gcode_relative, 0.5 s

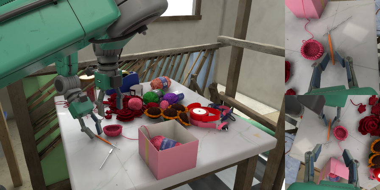R 430 -11 126, 0 1 -100, 96 29 0, 61. L 385 42 16, 25 -66 -71, -94 -35 0, 21. Camera 219 -646 458, 43 82 -39, 89 -46 0

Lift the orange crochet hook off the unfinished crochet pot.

T1 G91 G1 X0.0 Y-0.1 Z0.0
T2 G91 G1 X0.6 Y0.3 Z-0.1 A-0.2 B0.0 C-0.1 S0.3
